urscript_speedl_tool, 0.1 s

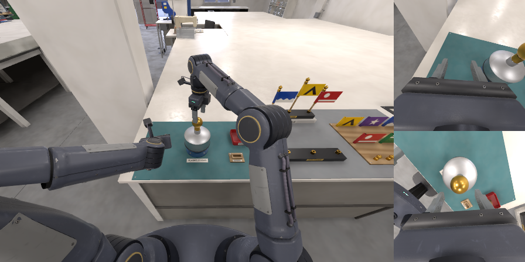R 11 408 510, 0 100 0, 43 0 90, 75. L -171 464 419, -18 57 80, 98 0 21, 56. Base. Head 0 45. Camera 666, 0 71 71, 100 0 0

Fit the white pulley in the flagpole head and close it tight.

speedl(in_tool([-0.236, -0.020, -0.043, -0.01, 0.03, -0.02]), a=5) # right
rq_move(54) # right
speedl(in_tool([0.000, 0.003, -0.002, 0.00, 0.00, 0.00]), a=5) # left
rq_move(126) # left
set_base([0.000, 0.000, 0.00])
set_head([0.00, 0.00])
